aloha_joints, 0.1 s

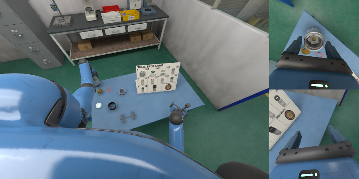R joints -12 -21 127 -29 -65 -143, 452 -236 160, 70 -30 -64, -39 -92 0, 94. L joints 42 43 47 1 -90 -160, 521 609 98, 0 -1 -100, 88 -47 1, 80. Torso joints 788. Base. Camera 96 23 849, 50 16 -85, 31 -95 0
[0.731, 0.747, 0.820, 0.010, -1.572, -2.793, 0.85, -0.207, -0.368, 2.225, -0.501, -1.136, -2.494, 1.00, 0.788, 0.000, 0.000, 0.000]

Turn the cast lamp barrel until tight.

[0.732, 0.749, 0.812, 0.012, -1.567, -2.793, 0.85, -0.209, -0.367, 2.222, -0.503, -1.136, -2.492, 1.00, 0.788, 0.000, 0.000, 0.000]
